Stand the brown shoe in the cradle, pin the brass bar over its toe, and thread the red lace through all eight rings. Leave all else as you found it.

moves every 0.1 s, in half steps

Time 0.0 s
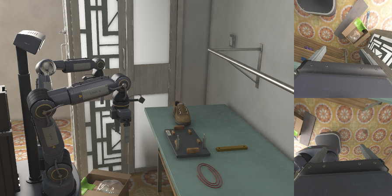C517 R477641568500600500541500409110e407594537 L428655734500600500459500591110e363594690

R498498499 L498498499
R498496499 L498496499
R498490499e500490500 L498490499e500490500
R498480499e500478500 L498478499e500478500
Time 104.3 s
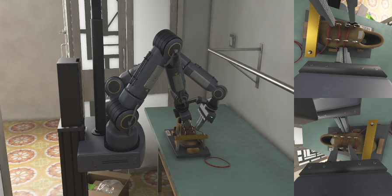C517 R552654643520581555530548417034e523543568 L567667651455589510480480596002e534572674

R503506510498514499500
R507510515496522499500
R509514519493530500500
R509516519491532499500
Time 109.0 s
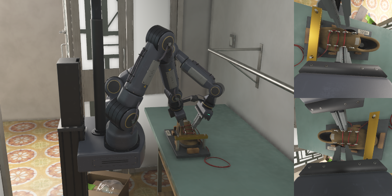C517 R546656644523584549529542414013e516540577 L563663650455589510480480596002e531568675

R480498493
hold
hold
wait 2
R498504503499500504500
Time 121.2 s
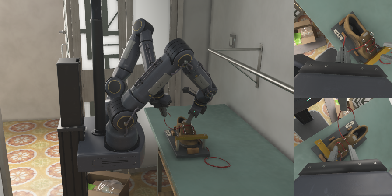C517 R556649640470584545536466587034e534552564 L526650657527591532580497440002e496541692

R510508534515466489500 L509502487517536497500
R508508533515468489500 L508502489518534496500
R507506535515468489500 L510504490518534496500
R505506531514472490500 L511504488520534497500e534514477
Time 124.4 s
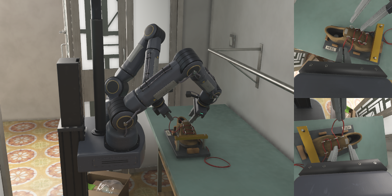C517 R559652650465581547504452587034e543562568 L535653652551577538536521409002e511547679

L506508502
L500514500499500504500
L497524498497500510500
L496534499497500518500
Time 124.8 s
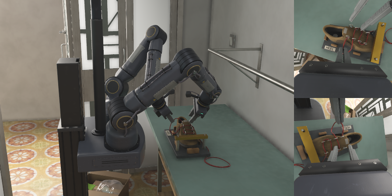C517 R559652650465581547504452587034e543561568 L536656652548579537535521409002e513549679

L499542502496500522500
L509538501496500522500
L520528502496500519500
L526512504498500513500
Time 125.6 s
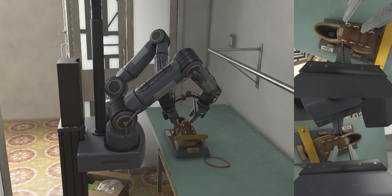C517 R559652650465581547504452587034e543561568 L542664653532588535531525408002e518554684

hold
hold
L503492500500504500500
L506488499500506500500
L506488499
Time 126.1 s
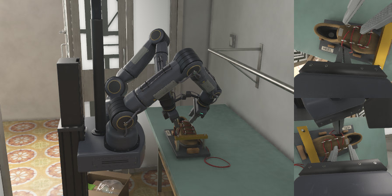C517 R559652650465581547504452587034e543561568 L542663653533588535529525408002e517554685

hold
hold
hold
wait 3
R494502501498504499479
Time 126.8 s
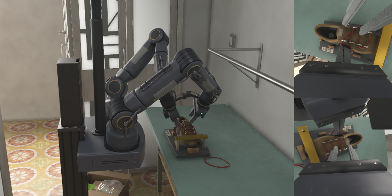C517 R559652650465581547504452587034e543561568 L543662653533588534529525408002e517553685

R492504501497510500500
R487508505494516501500
R485510507493522500500
R484512508493522500500
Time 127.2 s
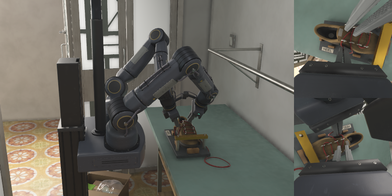C517 R557653651469583547513455588013e541559569 L543662653533588534529525408002e517553685

R485512507494518501500
R488514506497512500500
R491514506497508500500
R491516509
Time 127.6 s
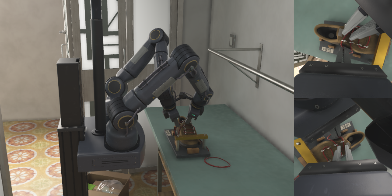C517 R555656652473584548522457588013e540558571 L543662653533588534528525408002e517553685

R493514510
hold
hold
hold
R498500499500500500487
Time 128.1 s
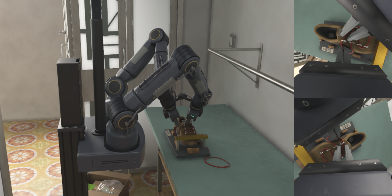C517 R554658654474584547523458588013e541559573 L543662653533588534528525408002e517553685

hold
hold
hold
hold
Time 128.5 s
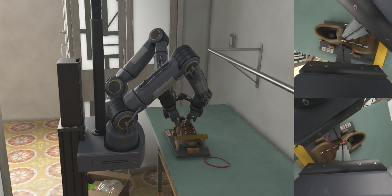C517 R554658654473584547523458588002e541559573 L543662653533588534528525408002e517553685

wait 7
R502498501500494500500
R503500502500486500500 L500500500
R505502503500478500500
R505504503501474498500
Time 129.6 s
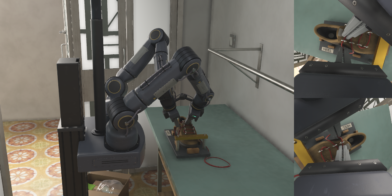C517 R555659654469584545515458589002e543561574 L543663653533588534528525408002e517553685

R506504502500476500500
R505502503500482500510e508514516
R502500501500490500509
hold
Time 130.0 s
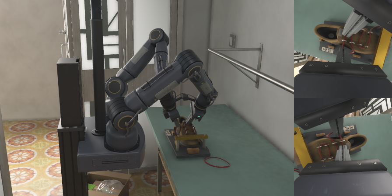C517 R556659655464584541503458591005e545564576 L543662653533588534529525408002e517553685

R500500500
hold
R493500500
R488500499
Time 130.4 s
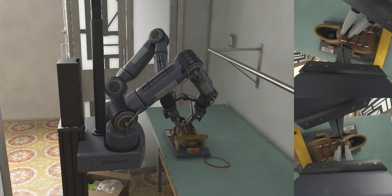C517 R556659655464584541503457590011e545564576 L543663653533588534528525408002e517554685

R484500498
R484500498 L499498502
hold
hold
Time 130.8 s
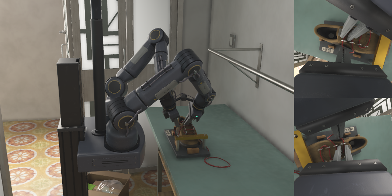C517 R554659654464584541503457590011e544563576 L543663653533588534528525407002e517553686

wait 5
R498498499500500500494
R498498499500500500494
R498500499500500500494
R497500500
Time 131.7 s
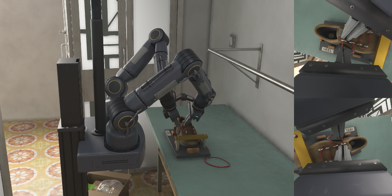C517 R554659654464584541503457590003e544563576 L543662653533588534528525408002e517553686

hold
hold
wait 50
L497498498501502498509
L494498498
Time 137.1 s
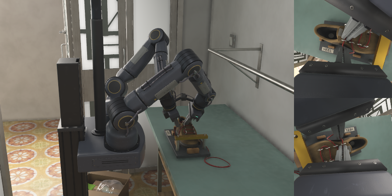C517 R554659654464584541503458590003e544563576 L543662653533588534528525407002e517553685

hold
hold
L494500498500500500509
L490502497
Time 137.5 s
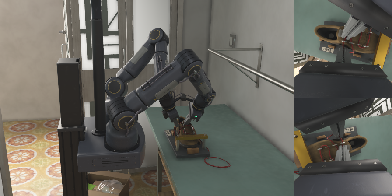C517 R554660654464584541503458590003e544563576 L542662653534588534528525407003e517553685

hold
hold
hold
R503498502 L497498500
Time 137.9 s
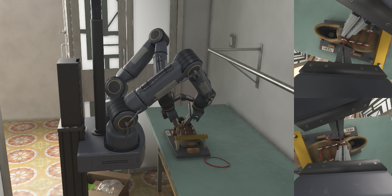C517 R553660654464584541503458590003e544563576 L542663653534588534528526407003e517553685

R508498503
R511498505
R514498505500502497508
L494502501499498502500
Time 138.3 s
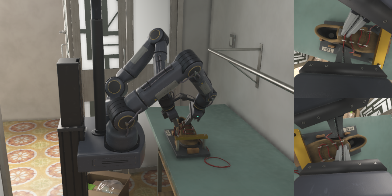C517 R555660655464584540503458591004e544564576 L542662653535587534528525407003e516553685

hold
R500498500500500500500
L498498499
R493500500 L501498498
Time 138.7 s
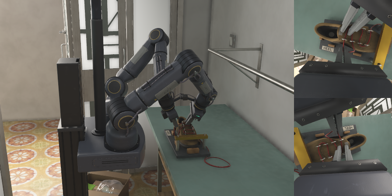C517 R556659655464584540503458591011e544564577 L541663653534588534528525407003e516553685

R488500499 L503498500
R487500498 L503500500
R487500498
hold
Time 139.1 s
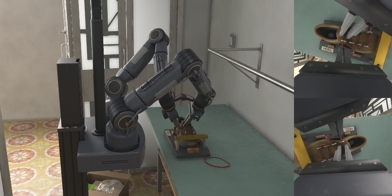C517 R554659655464584541503458591011e544563576 L542663653534588534528525407003e517553685

hold
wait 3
R493496503500498500500
R490494503500498500489
R490494503
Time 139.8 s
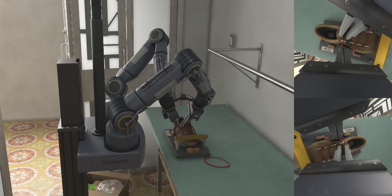C517 R553659655464584540503458591011e544563576 L542663653534588534528525407003e517553685

hold
hold
hold
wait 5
R500494497500496500500 L502496501
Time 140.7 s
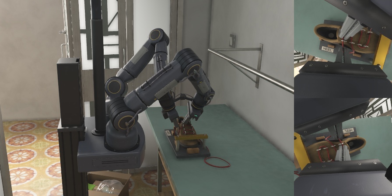C517 R552659656464584540503458591002e543563576 L542663653534588534528525407003e517553685

R502490497500492500500 L504494501
R506490499 L506494502
R509496501500496500500 L507494500
R510500503 L507492500
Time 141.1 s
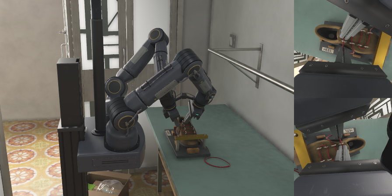C517 R554658655462584539499458591002e544564577 L543662653534588534528525407003e516553686

R509502501501498498511 L506492499e500502510
R506502499 L503494500
R501500498500500500500
L500498500
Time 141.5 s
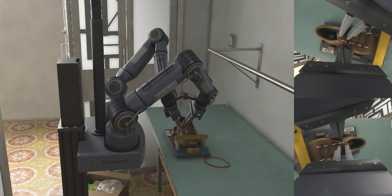C517 R555658656462584539498458591013e545565577 L544661653533588534528525407003e516553687

R498496499
R501488496500502500500 L503496500
R504478491 L506494502
R509474487500502500500 L504494501
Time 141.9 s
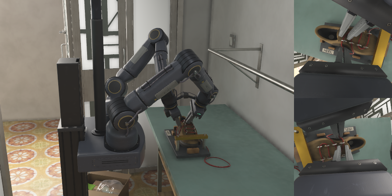C517 R556657655462584539499458591013e544563576 L545661653533588534528525407003e516553687

R517474487500504500500 L503496500
R529484491500504500500
R538494495500504500500
R537500497
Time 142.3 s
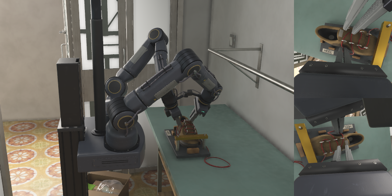C517 R561653653463584540501458591013e544563574 L545660654533588534529525408003e516553687

R531500498500502500500
R517500497
R506500499
hold
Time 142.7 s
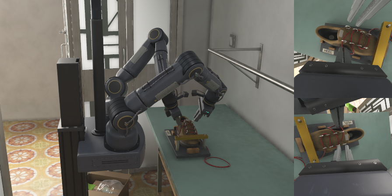C517 R566653652463584540502458591013e545565575 L545660654533588534529525408003e516553687

hold
hold
R484496496506502499521 L494502498
R471494492508504499500 L490504497
R465492487510504500500 L486504495
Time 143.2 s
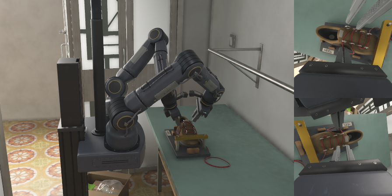C517 R562652652465583544504455589026e544564572 L544661653534588534528525407003e516553687

R467492488508502499500e487482476 L485504497
R477494491506502499500e490486486 L484504498
L486504500
L491502499
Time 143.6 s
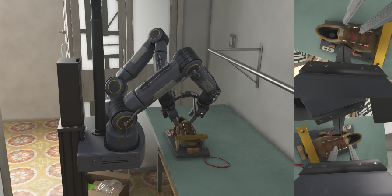C517 R559652650466581547505452587034e542561568 L542662653534588534528525407003e516553686

hold
hold
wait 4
R492506504497504500479
R485514507494510501500
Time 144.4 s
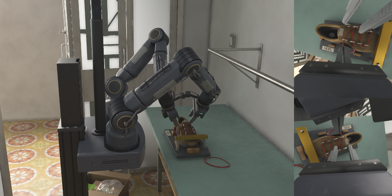C517 R558653651466582546506453588034e542561569 L542662653534588534528525407003e516553686

R477522511492516501500
R477524511492518501500
R480524510494512501500
R486520510496506499500
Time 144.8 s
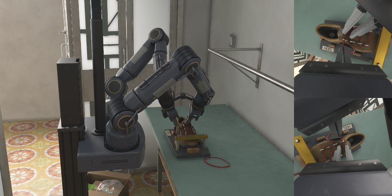C517 R554658653470584546515457589013e541560572 L542662653534588534528525407003e516553686

R490518510
R491516509
R495510504
hold
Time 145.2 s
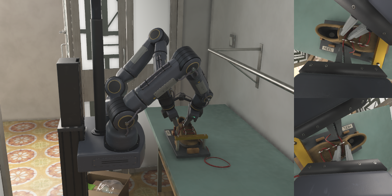C517 R554659654470584545516458589013e542561574 L542662653534588534528525407003e516553686

R496506502500500500487
hold
hold
hold
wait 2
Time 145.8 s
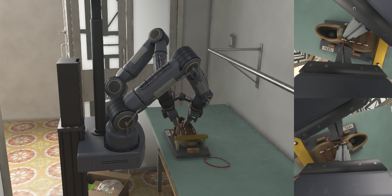C517 R553660653470584544516459590003e542561574 L542662653534588534528525407003e516553686

R497502508
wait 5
L493500500
L488500499
L484500498
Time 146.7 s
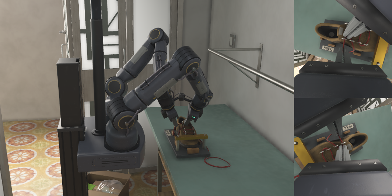C517 R553660653470585544516459590003e542561574 L541662652534588534529525408003e516553685

L481500499
L478500499
L481500499
L486498500500500500497
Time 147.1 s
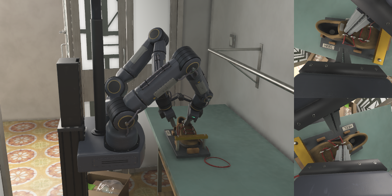C517 R553660653470585544516459590003e542561574 L538662652534588534528525407002e516552684

L486498500
hold
L494500501
hold
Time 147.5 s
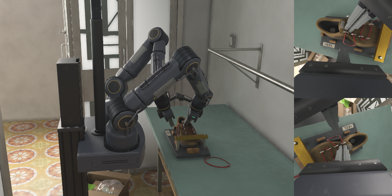C517 R553660653470585544516459590003e542561574 L536662652534588534528525407000e516552684

hold
hold
hold
R499498502500500500500
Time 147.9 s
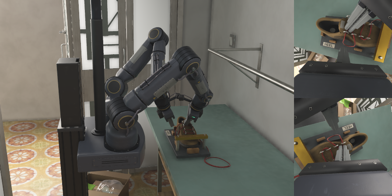C517 R553660653470585544516459590003e542561574 L536662652534588534528525407000e516552684

hold
hold
hold
hold
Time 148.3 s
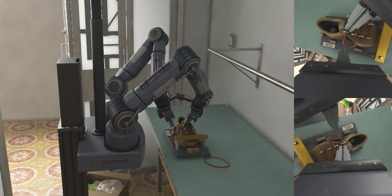C517 R553660653470585544516459590003e542560574 L536662652534588534528525407000e516552684

hold
hold
R498500499501496496500 L497498500496502499516
R500496500501492491500 L499498502491506496500
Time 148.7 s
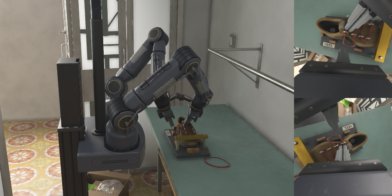C517 R553660653470585544515459590003e542560574 L536662652534588533528524407000e515552685

R500494500500488486500 L499498502483510493500
R500492500498484482500 L499498502479514492500
R497490500499480477500 L498496503475514490500
R496490502499480477500 L498496503475514490500
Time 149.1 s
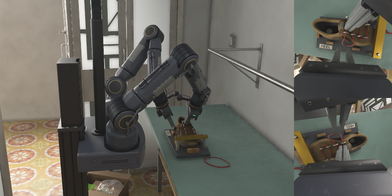C517 R554658654476588541500458591003e539558575 L536661653541589518521510403016e509549692

R496492502500484483500 L499496502480512493500
R497494500500490490500 L499498502486508495500
R497496500499494494500 L500498500492504497500
R497498500500498497500
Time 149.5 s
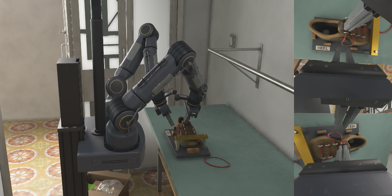C517 R553657654481590539489459590003e537556576 L536661653545589505515498401016e503548698

hold
hold
hold
hold
R502500501502500501500
